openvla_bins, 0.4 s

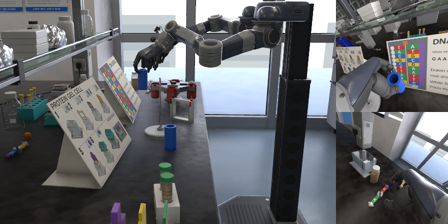R -87 -280 2316, -31 91 25, -28 -35 90, 51, tips 15 14 124, 23 80 125, 6 80 125, -10 40 66, -22 39 60. L -119 -196 1756, -21 84 50, 85 -9 51, 37, tips 15 -19 124, 25 -71 126, 5 -70 125, -10 -42 56, -22 -41 51. Base. Camera 545, 0 -96 -28

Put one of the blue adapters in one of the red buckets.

92 122 148 129 115 125 136 128 128 128 128 128 128 128 128 128 128 128 128 128 128 128 159 108 196 128 160 137 59 128 128 128 127 129 127 128 128 128 128 128 128 128 128 128 128 128 128
